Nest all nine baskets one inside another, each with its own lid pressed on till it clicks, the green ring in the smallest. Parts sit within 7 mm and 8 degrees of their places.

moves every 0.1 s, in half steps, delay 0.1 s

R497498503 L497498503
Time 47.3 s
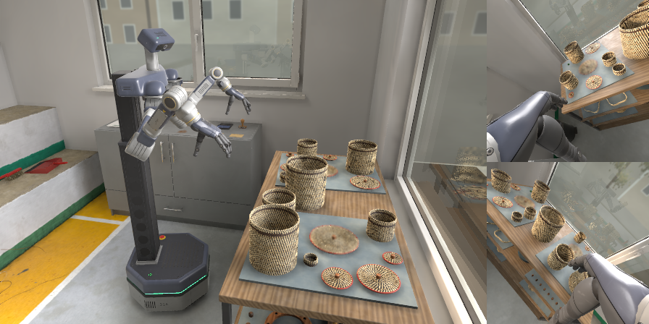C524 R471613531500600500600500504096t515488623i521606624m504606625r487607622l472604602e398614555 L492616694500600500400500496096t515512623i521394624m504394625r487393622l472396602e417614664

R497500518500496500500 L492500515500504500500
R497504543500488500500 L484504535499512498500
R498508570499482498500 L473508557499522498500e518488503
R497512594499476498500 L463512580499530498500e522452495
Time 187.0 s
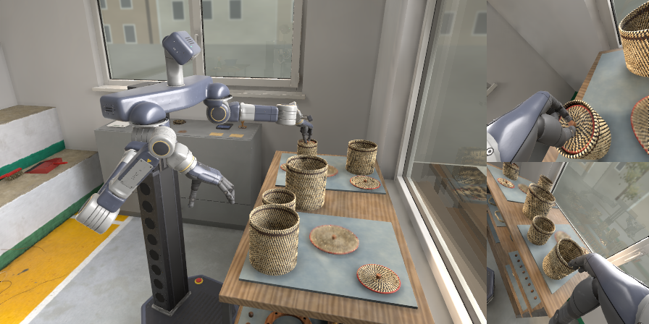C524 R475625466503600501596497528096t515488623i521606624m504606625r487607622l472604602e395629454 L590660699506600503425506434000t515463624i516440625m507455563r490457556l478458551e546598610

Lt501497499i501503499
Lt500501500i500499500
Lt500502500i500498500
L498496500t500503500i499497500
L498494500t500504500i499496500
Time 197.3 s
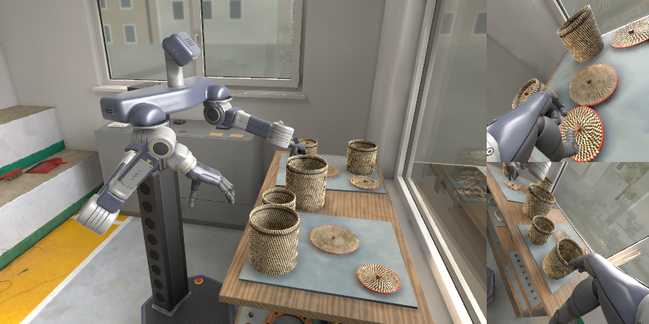C524 R475625466503600501596497528096t515488623i521606624m504606625r487607622l472604602e395629454 L573677661505600503415506448015t517474606i517432608m506456574r490460566l479461560e537610575

L498530504t500496501i500504500e498516506
L498536504i500505500e498516506
L500532502t500496500i500505500
L498530502t500497500i501505500
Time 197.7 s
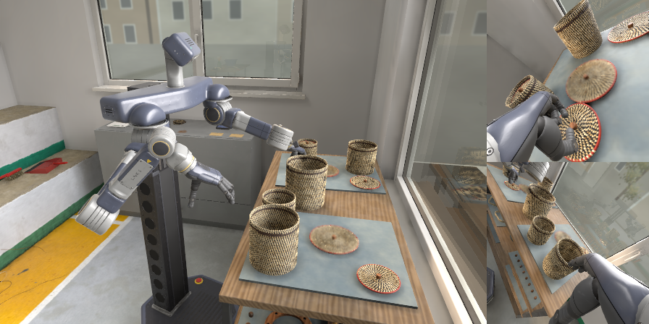C524 R475625466503600501596497528096t515488623i521606624m504606625r487607622l472604602e395629454 L573684661505600503415506448009t517471607i518436608m506456574r490460566l479461560e537614576

L498526502i501505500
L496516502t500498500i501505500
Lt500497500i500505500
Lt500497500i500505500
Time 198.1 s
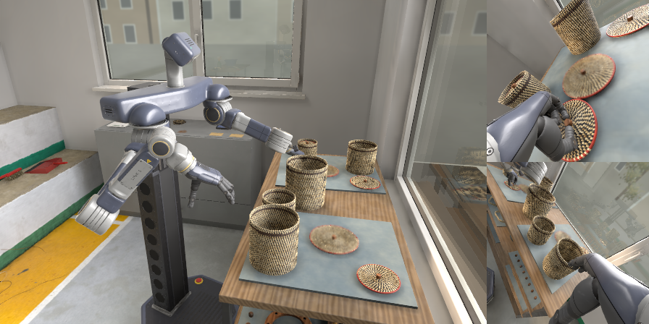C524 R475625466503600501596497528096t515488623i521606624m504606625r487607622l472604602e395629454 L572687661505600503415506448004t517468606i518442609m506456574r490460566l479461560e536617577

Lt500497500i500500499
Lt500499499i500503498
Lt501496497i501506496m500500497r500500498l500500498
Lt501493496i502510495r500500497l501500497
Lt501492496m500500497
L500496500i502510495m500500497r500500497l501499497
L500476502500504500500t501491496m500500497r500500497
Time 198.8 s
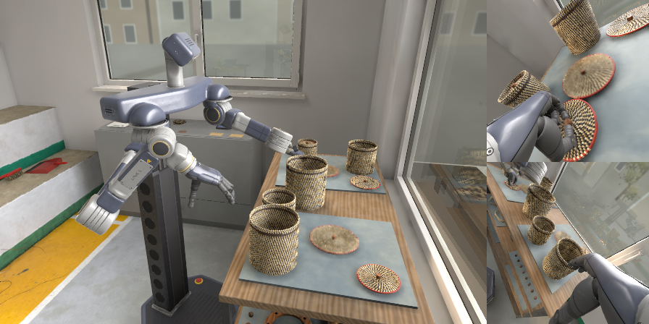C524 R475625466503600501596497528096t515488623i521606624m504606625r487607622l472604602e395629454 L572687662505600503415506448002t518466606i518442608m506456571r490460563l479461557e536617576

L502450504500508498500m500500497l500500498e510472502
L502424512500510500500i502510494m500500497r500500497l500500498e518456511
L507406520500514500500e523450521
L511402530500514500500m500500497r500499497l500499498e523454533
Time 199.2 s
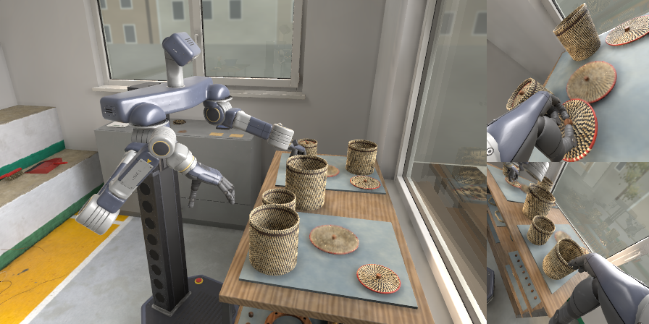C524 R475625466503600501596497528096t515488623i521606624m504606625r487607622l472604602e395629454 L573675663505600503412506453002t518466606i519443608m507456567r490460560l479460554e540609579

L518406539498514500500e524458545
L526422557498516500500m500500497r500499498l500499498e527460567
L533442575500516500500e526466589
L538464587500516500500
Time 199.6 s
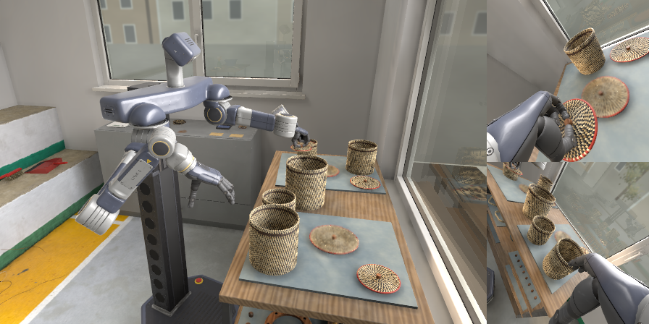C524 R475626466503600501596497528096t515488623i521606624m504606625r487607622l472604602e395629454 L578656673505600502407506464002t518466606i519443608m507456564r490459557l478459552e545600593

L542482592500514498500t501491495m500499499r500499499l500499499
L542490594500514498500e503494612
L542490588500514498500e492494606
L535490573502512498500e487498587
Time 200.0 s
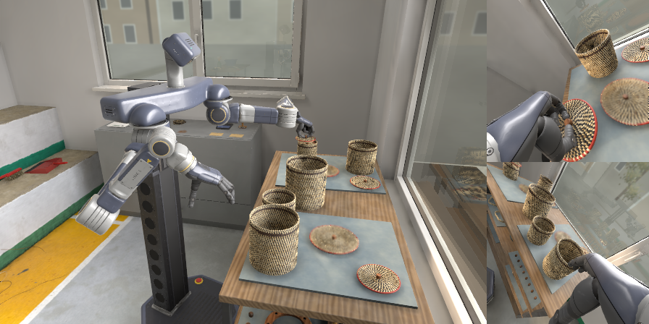C524 R475625466503600501596497528096t515488623i521606624m504606625r487607622l472604602e395629454 L588652693505600501403505475002t518466606i519442608m507455563r490458556l478458551e546599618

L524496551500508498500e486498563
L511498526500504498500e491502532
Le498496510
hold
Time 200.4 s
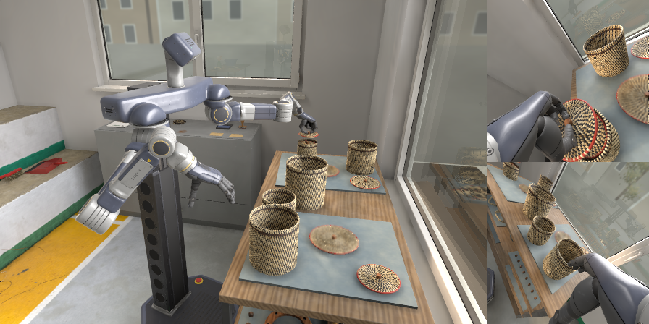C524 R475625467503600501596497528096t515488623i521606624m504606625r487607622l472604602e395629454 L592651703505600501402505480002t518466606i519442608m507455563r490458556l478458551e544598627

L498498498
hold
hold
L496518494
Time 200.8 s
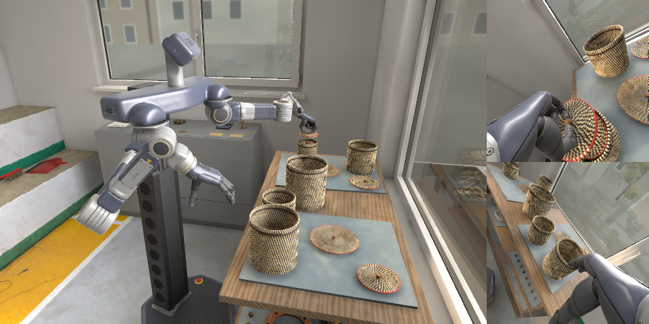C524 R475625466503600501596497528096t515488623i521606624m504606625r487607622l472604602e395629454 L592651702506600501402506480002t518466606i519442608m507455563r490458556l478458551e544598627

L492534488
L492534490
L494524494
L496520498
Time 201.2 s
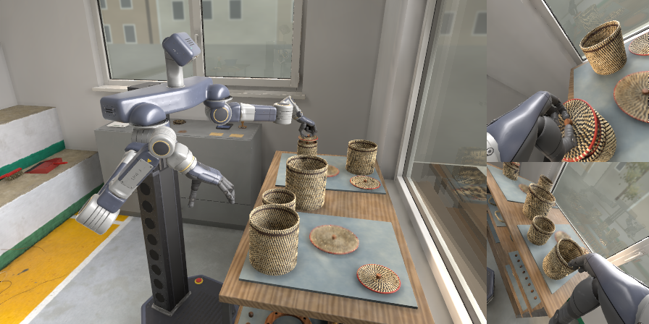C524 R475625466503600501596497528096t515488623i521606624m504606625r487607622l472604602e395629454 L591658701506600501402506480002t518466606i519442608m507455563r490458556l478458551e544602625

L498516500
L498516500
L496516500
L498516500
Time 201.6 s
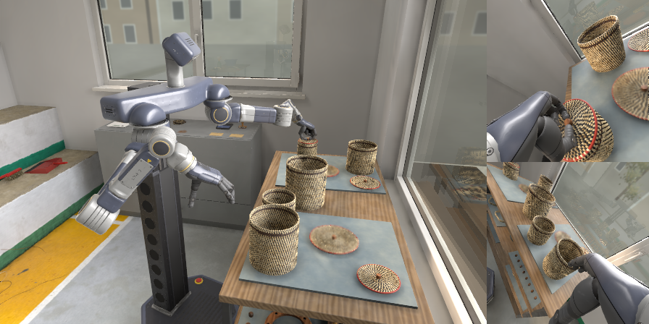C524 R475625466503600501596497528096t515488623i521606624m504606625r487607622l472604602e395629454 L591661701506600501402506480002t518466606i519442608m507455563r490458556l478458551e544604625

L498522500
L498522500
L498522500
hold
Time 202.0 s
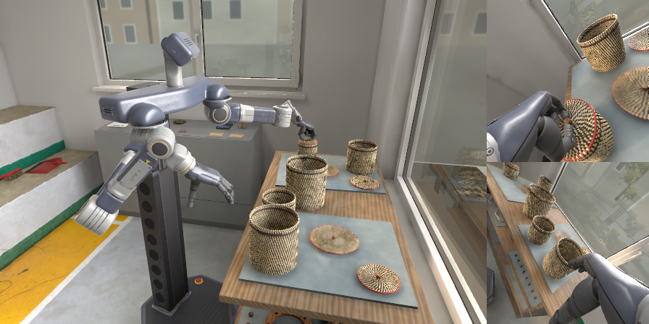C524 R475626466503600501596496528096t515488623i521606624m504606625r487607622l472604602e395629454 L591662701507600502402507479002t518466605i519442607m507455563r490458556l478458551e543604625

hold
L498514500t501489495i502514493r499499499
L498504500t501488494i502515492
L498486496500504500500
L496466490e506478488
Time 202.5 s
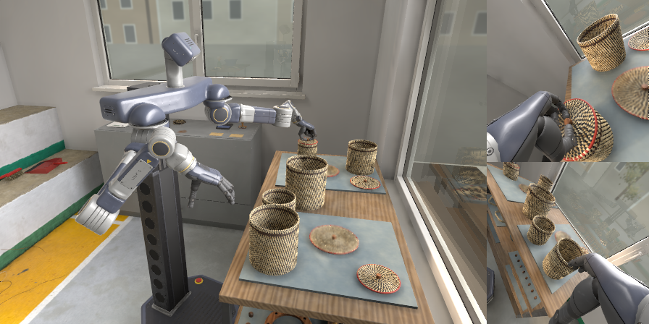C524 R476625466503600501596497528096t515488623i521606624m504606625r487607622l472604602e395629454 L591661700506600501402506481002t518466606i521442608m507455563r490457556l478458551e544604625

L491440480500504500500e509462484
L485424467500506500500
L480420453500508500500
L478422439500508500500t502487492i501515490
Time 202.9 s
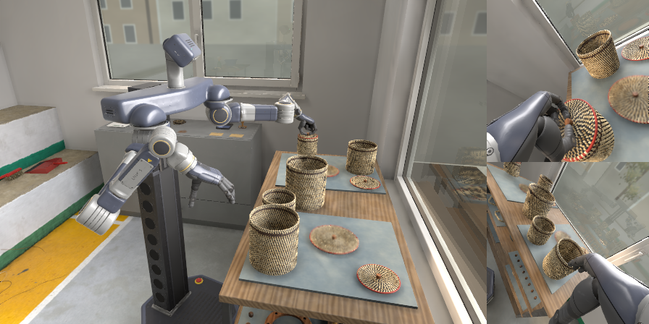C524 R475625466503600501596497528096t515488623i521606624m504606625r487607622l472604602e395629453 L589647694506600501401507485002t518466606i521442608m507455563r490457556l478458551e546596618

L475430427498508500500
L473436419498508500500e503466430
L468442411500508500500e497466420
L466444407500508500500e493472416
